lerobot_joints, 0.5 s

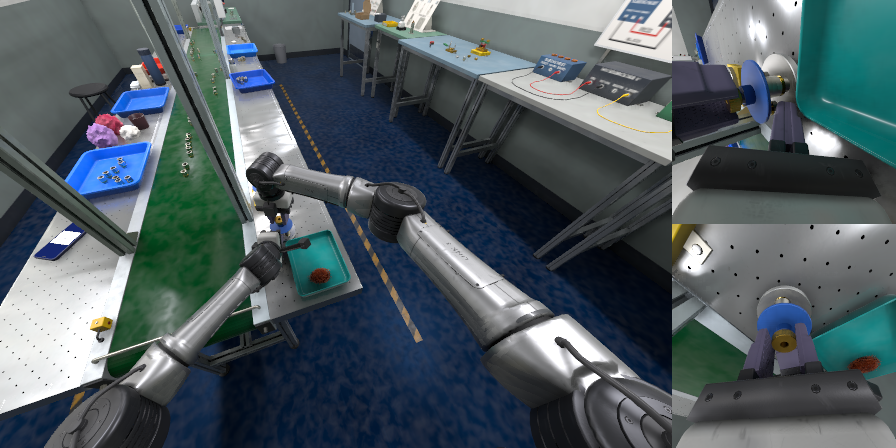R joints 80 21 -78 55 -103 91 78, 690 -193 76, 1 0 -100, -71 -71 -1, 29. L joints 68 1 -87 68 -154 40 -36, 661 -157 24, 68 -48 -55, -45 32 -83, 0. Torso joints 205. Base. Head -38 50. Camera 222 -48 591, 51 -40 -77, -62 -79 0
{"right_j1.pos": 79.9, "right_j2.pos": 21.4, "right_j3.pos": -77.9, "right_j4.pos": 55.1, "right_j5.pos": -102.8, "right_j6.pos": 90.8, "right_j7.pos": 77.5, "right_grip.pos": 31, "left_j1.pos": 68.0, "left_j2.pos": 1.4, "left_j3.pos": -86.9, "left_j4.pos": 67.8, "left_j5.pos": -153.7, "left_j6.pos": 40.2, "left_j7.pos": -36.1, "left_grip.pos": 0, "t1.pos": 205.4, "forward.pos": 0.0, "left.pos": 0.0, "turn_left.pos": 0.0, "pan.pos": -38.1, "tilt.pos": 50.1}

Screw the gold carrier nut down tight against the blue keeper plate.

{"right_j1.pos": 78.1, "right_j2.pos": 20.9, "right_j3.pos": -74.5, "right_j4.pos": 55.4, "right_j5.pos": -105.4, "right_j6.pos": 92.6, "right_j7.pos": 145.1, "right_grip.pos": 0, "left_j1.pos": 67.6, "left_j2.pos": 1.1, "left_j3.pos": -87.2, "left_j4.pos": 67.0, "left_j5.pos": -154.0, "left_j6.pos": 40.2, "left_j7.pos": -36.0, "left_grip.pos": 0, "t1.pos": 204.7, "forward.pos": 0.0, "left.pos": 0.0, "turn_left.pos": 0.0, "pan.pos": -38.0, "tilt.pos": 50.1}
